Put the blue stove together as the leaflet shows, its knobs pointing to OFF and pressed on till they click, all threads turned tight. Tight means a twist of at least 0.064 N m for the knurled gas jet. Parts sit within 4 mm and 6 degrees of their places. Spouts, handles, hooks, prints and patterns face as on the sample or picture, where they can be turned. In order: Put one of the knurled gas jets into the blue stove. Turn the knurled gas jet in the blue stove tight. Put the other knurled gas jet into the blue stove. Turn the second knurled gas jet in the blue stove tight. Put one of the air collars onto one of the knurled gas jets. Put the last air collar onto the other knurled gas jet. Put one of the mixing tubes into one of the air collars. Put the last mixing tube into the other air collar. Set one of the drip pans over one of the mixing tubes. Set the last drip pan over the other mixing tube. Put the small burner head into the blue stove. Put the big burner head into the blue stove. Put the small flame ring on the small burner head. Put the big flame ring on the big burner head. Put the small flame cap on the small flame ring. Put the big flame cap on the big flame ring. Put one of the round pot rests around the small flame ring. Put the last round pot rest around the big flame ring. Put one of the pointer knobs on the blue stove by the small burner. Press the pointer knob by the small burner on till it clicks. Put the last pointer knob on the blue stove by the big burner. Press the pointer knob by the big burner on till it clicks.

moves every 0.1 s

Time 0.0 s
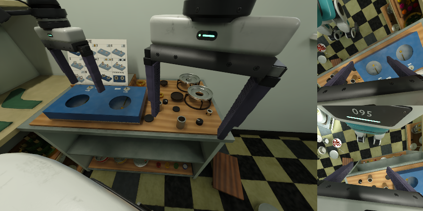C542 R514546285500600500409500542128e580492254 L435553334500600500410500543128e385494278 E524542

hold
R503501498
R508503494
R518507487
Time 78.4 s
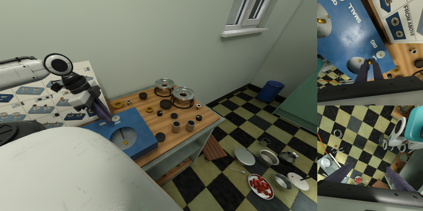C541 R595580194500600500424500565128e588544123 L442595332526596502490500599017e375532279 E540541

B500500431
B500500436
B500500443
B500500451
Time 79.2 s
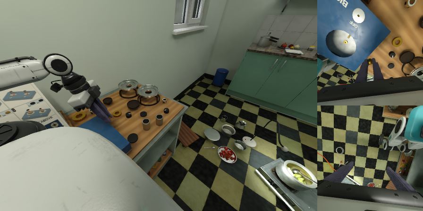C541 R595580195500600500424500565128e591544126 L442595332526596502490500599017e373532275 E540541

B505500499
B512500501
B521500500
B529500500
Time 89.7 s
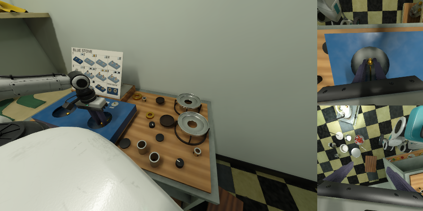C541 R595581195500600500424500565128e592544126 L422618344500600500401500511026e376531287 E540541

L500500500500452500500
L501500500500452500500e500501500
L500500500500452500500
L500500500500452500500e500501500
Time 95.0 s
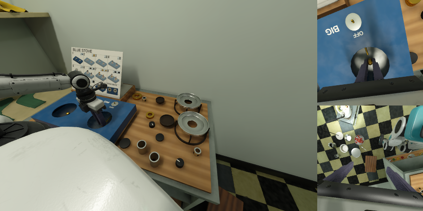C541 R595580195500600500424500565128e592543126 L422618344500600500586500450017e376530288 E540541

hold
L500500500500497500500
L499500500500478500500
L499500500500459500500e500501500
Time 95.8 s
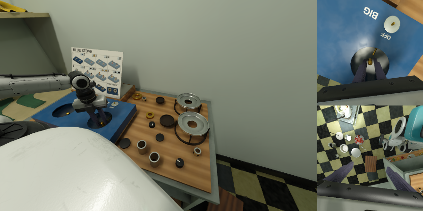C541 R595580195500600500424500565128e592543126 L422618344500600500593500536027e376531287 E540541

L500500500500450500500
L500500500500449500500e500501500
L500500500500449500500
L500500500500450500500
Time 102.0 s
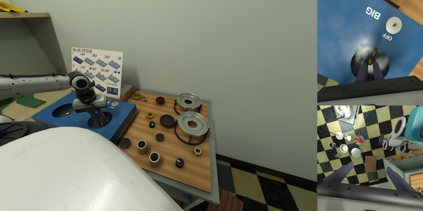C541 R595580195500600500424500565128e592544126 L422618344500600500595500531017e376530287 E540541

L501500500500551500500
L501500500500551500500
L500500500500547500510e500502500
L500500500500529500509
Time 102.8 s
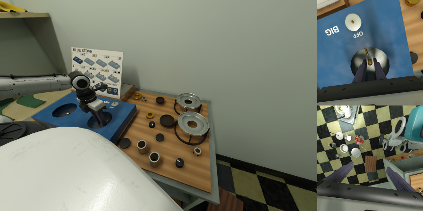C541 R595580195500600500424500565128e592543126 L422618344500600500589500455026e376531288 E540541

L500500499500459500500
L500500499500451500500e500501500
L501500500500450500500
L500500500500449500500
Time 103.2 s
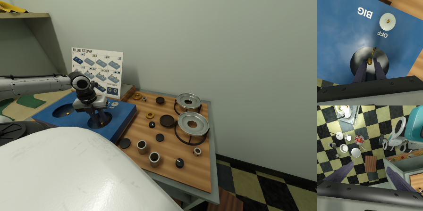C541 R595581195500600500424500565128e592544126 L422618344500600500596500528026e376531287 E540541

L500500500500449500500e500501500
L500500500500450500500
L499500500500450500500
L499500500500449500500e500503500
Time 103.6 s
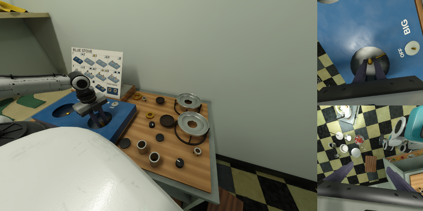C541 R595581195500600500424500565128e592544126 L422618343500600500549500587026e376530287 E540541

L500500500500449500500
L500500500500449500500
L500500500500450500500
L501500500500450500500e500501500
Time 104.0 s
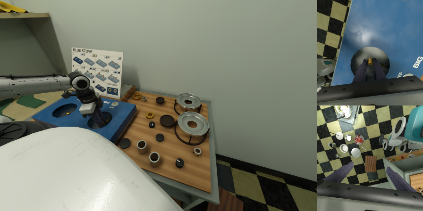C541 R595581195500600500424500565128e592543126 L422618344500600500473500596026e376531287 E540541

L500500500500449500500
L500500500500449500500
L500500500500449500500e499502499
L500500500500450500500
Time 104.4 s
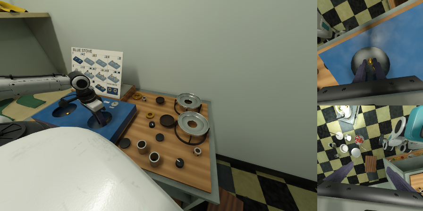C541 R595580195500600500424500565128e592544126 L422618344500600500413500549026e376531287 E540541

L500500500500450500500
L500500500500449500500
L500500500500449500500e499502499
L500500500500450500500
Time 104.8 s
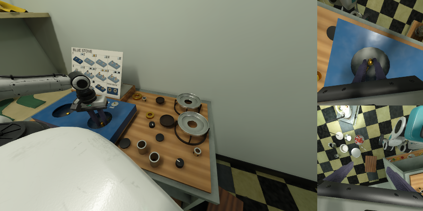C541 R595580195500600500424500565128e592544126 L422618344500600500404500474026e376531287 E540541

L500500500500450500500
L501500500500449499500e499501498
L501500500500449499500
L499500500500449500500
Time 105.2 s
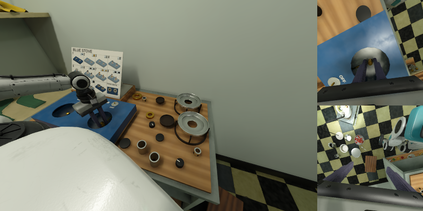C541 R595580195500600500424500565128e592544126 L422618344500600500450500413026e376531287 E540541

L500500500500450500500e500501500
L500500500500450500500
L500500500500449500500
L500500500500449500500e500502500
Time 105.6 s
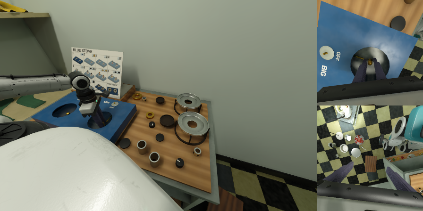C541 R595580195500600500424500565128e592544126 L422618344500600500526500403026e376531287 E540541

L500500500500453500500
L500500500500471500500
hold
hold
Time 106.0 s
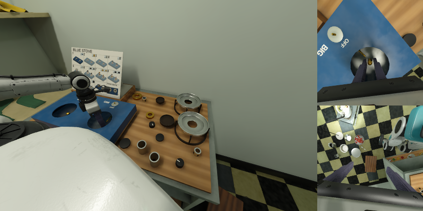C541 R595580195500600500424500565128e592544126 L422618344500600500558500418026e376531287 E540541

L500500500500500500474
hold
hold
hold
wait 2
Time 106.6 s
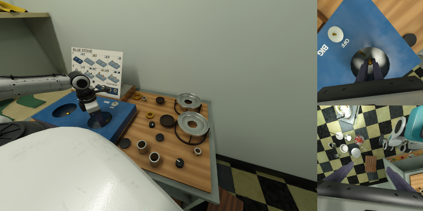C541 R595580195500600500424500565128e592544126 L422618344500600500558500418017e376531287 E540541

hold
hold
L501500499500522500500
L501500499500544500500e500501500
L501500499500551500500
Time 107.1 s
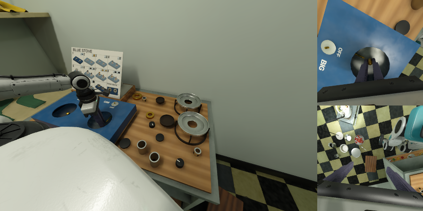C541 R595580195500600500424500565128e592543126 L422618344500600500519500402017e376531287 E540541

L501500499500551500500
L501500499500551500500e500501500
L501500499500551500500
L501500499500552500500
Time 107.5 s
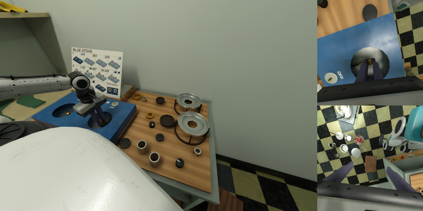C541 R595580195500600500424500565128e592544126 L422618344500600500445500417017e376531287 E540541

L501500499500552500500e500502500
L501500499500551500500
L501500500500551500500
L501500500499552500500
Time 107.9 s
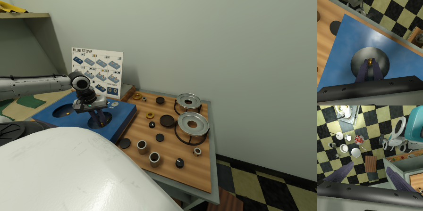C541 R595581195500600500424500565128e592544126 L422619344500600500402500480017e376531287 E540541

L501500500500552500500e500501500
L501500500500551500500
L501500500500551500500
L501500500500552500500e500501500
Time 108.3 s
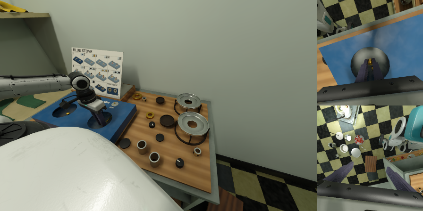C541 R595581195500600500424500565128e592543126 L422618344500600500416500555017e376531287 E540541

L501500500500552500500
L501500500500551500500
L501500500500551500500e500499500
L501500499500551500500
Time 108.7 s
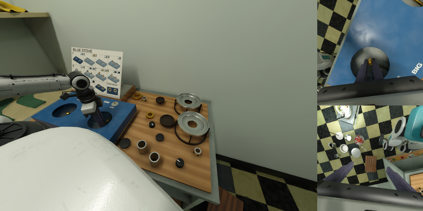C541 R595580195500600500424500565128e592543126 L422618344500600500479500598017e376530287 E540541

L501500499500551500500e500502500
L501500499500552500500
L501500499500552500500
L501500499500551500500e500501500
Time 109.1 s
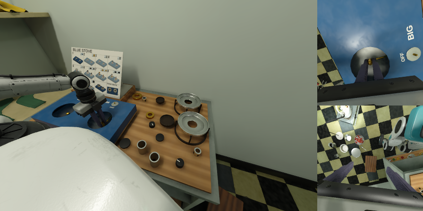C541 R595580195500600500424500565128e592543126 L422618344500600500554500584017e376530287 E540541

L501500499500551500500
L501500499500551500500
L501500499500551500500
L501500499500552500500e500502500
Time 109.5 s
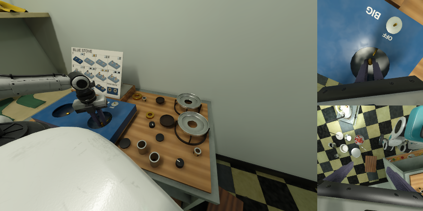C541 R595580195500600500424500565128e592543126 L422618344500600500598500521017e376530287 E540541

L501500499500552500500
L501500499500551500500
L501500499500547500510e500500500
L501500499500530500500
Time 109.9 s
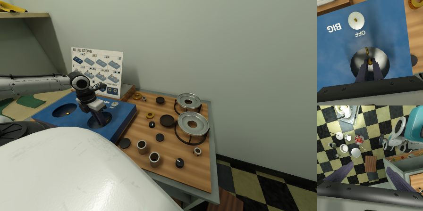C541 R595580195500600500424500565128e592544126 L422618344500600500588500452017e376530287 E540541

hold
hold
hold
hold
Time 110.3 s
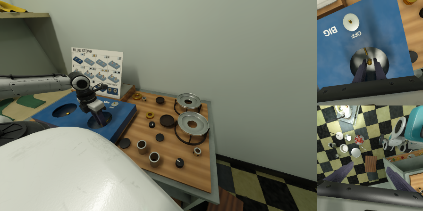C541 R595580195500600500424500565128e592543126 L422618343500600500586500449027e376530287 E540541

L499500500500497500500
L500500500500479500500
L500500500500459500500
L500500500500451500500e500502500
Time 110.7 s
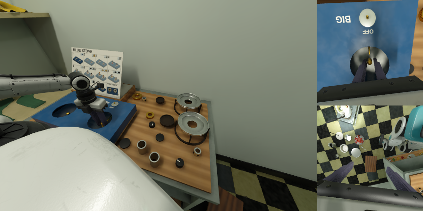C541 R595580195500600500424500565128e592543126 L422618343500600500599500488027e376530287 E540541

L500500501500449500500
L500500501500449500500
L500500500500450500500e500501500
L500500500500450500500
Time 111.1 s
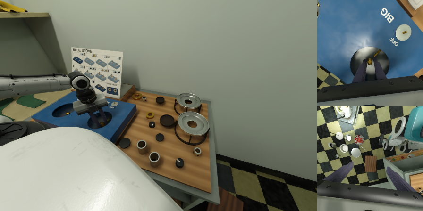C541 R595580195500600500424500565128e592543126 L422618344500600500579500561027e376530287 E540541

L500500500500449500500
L500500500500449500500e500501500
L500500500500449500500
L500500500500449500500
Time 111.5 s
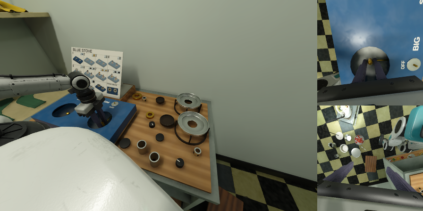C541 R595580195500600500424500565128e592543126 L422618344500600500512500599027e376530287 E540541

L500500500500450500500e499502499
L500500500500450500500
L500500500500449500500
L500500500500449500500e500500500
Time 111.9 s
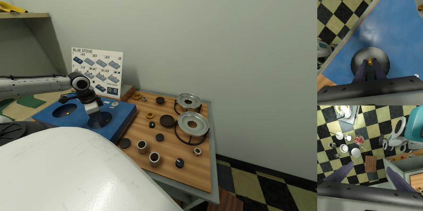C541 R595581195500600500424500565128e592544126 L422619344500600500439500579027e376531287 E540541

L500500500500450500500
L500500500500450500500
L500500500500449500500e501502502
L500500500500449500500
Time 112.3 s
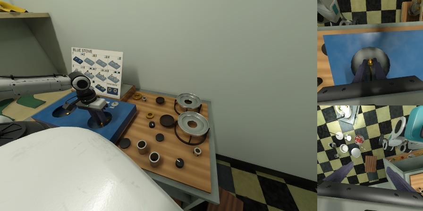C541 R595580195500600500424500565128e592543126 L422618344500600500401499513027e376531287 E540541

L500500500500449499500
L500500499500450499500e500501499
L500500500500450500500
L500500500500449500500e501502502
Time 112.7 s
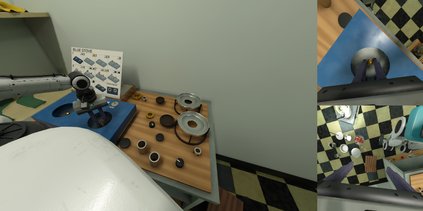C541 R595580195500600500424500565128e592544126 L422618344500600500420500440027e376531287 E540541

L500500500500449500500
L500500500500450500500
L500500500500450500500e500501500
L500500500500449500500
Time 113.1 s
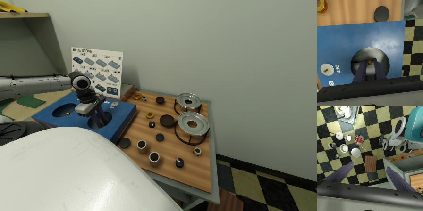C541 R595580195500600500424500565128e592544126 L422618344500600500476500403027e376531288 E540541

L500500500500449500500e499503499
L500500500500450500500
L501500500501453500500
L500500500501471500500
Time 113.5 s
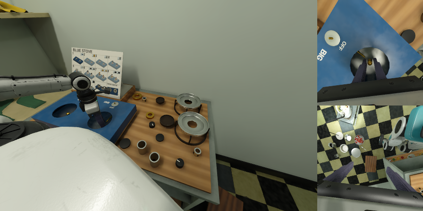C541 R595581195500600500424500565128e592544126 L422619343500600500554500416027e376531288 E540541

L500500500500490500500
hold
L500500500500500500473
hold
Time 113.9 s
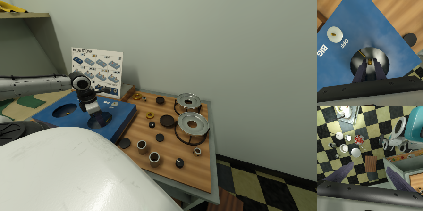C541 R595581195500600500424500565128e592544126 L422619344500600500558500418027e376531288 E540541

hold
hold
hold
hold
L501500499500522499500e500502499
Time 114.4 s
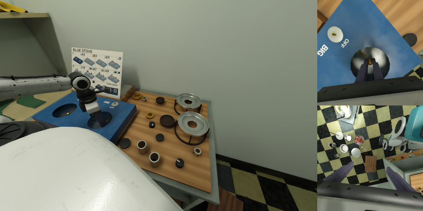C541 R595581195500600500424500565128e592544126 L422619344500600500557500418017e376531287 E540541

L501500499499544500500
L501500499499551500500
L501500499499551500500e499500499
L501500499500551500500
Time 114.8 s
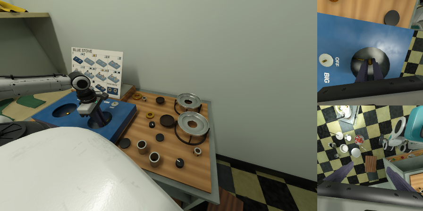C541 R595580195500600500424500565128e592543126 L422618344499600500489500401017e376531287 E540541

L501500499499551499500
L501500499499551500500e500502501
L501500499500551500500
L501500499499551500500
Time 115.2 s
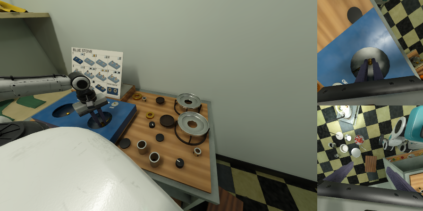C541 R595581195500600500424500565128e592544126 L422619344500600500422500438017e376531287 E540541

L501500500499550500500e500501501
L501500500500550500500
L501500500500551500500
L501500500500551500500
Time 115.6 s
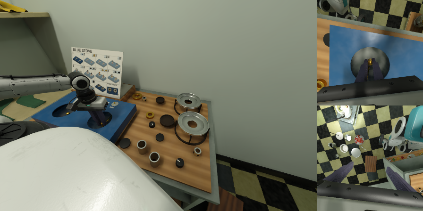C541 R595580195500600500424500565128e592543126 L422618344500600500400500500017e376531287 E540541

L501500500500551500500e499502499
L501500500500551500500
L501500500500551500500
L501500500500551500500
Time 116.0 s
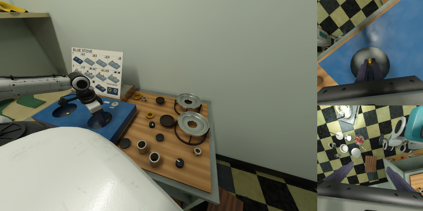C541 R595581195500600500424500565128e592544126 L422619344500600500437500578017e376531287 E540541

L501500500500551500500e500501500
L501500499500551500500
L501500499500551500500
L501500499500551500500e501501502
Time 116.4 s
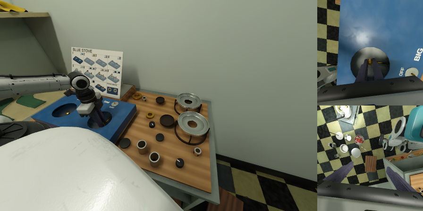C541 R595580195500600500424500565128e592543126 L422618344500600500510500599017e376530287 E540541

L501500499500551500500
L501500499500551500500
L501500499500551500500e500502500
L501500499500550500500
